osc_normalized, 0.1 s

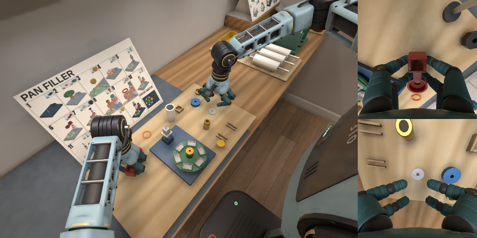R 442 -200 62, 0 0 -100, 99 14 0, 31, tips 19 -24 109, 19 23 109, -19 23 109, -19 -23 109. L 492 203 45, 0 0 -100, 84 55 0, 26, tips 18 21 130, 19 -21 130, -19 -14 131, -19 14 130. Base. Camera 204 262 608, 43 -43 -79, -74 -67 -3

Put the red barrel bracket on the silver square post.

[0.000, 0.000, 0.000, 0.000, 0.000, 0.000, 0.44, 0.000, 0.000, 0.000, 0.000, 0.000, 0.000, 0.000, 0.000, 0.000, 0.000, 0.000, 0.000, 0.000, -0.018, 0.081, -0.001, -0.003, -0.192, 0.79, 0.000, 0.000, 0.000, 0.000, 0.000, 0.000, 0.000, 0.000, 0.000, 0.000, 0.000, 0.000, 0.000, 0.000, 0.000]
